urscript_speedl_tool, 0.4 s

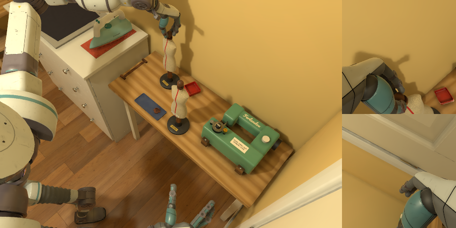R 74 907 218, 41 -12 91, 91 -1 -41, 119, tips 21 -14 152, 30 130 154, 6 130 155. L -7 809 949, -1 100 0, -80 -1 -59, 18, tips 22 -39 153, 33 -76 154, 9 -78 155. Base. Camera 1930, 0 85 53, 100 0 0

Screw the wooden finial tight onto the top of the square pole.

speedl(in_tool([0.000, 0.000, 0.000, 0.00, 0.00, 0.00]), a=5) # right
rq_move(0) # right
set_thumb([0.000, 0.000, 0.000]) # right
set_index([0.000, 0.000, 0.000]) # right
set_middle([0.000, 0.000, 0.000]) # right
speedl(in_tool([0.001, 0.002, 0.001, -0.01, -0.01, 1.02]), a=5) # left
rq_move(248) # left
set_thumb([0.001, 0.017, 0.006]) # left
set_index([0.001, -0.005, 0.003]) # left
set_middle([0.001, -0.006, 0.003]) # left
set_base([0.000, 0.000, 0.000])
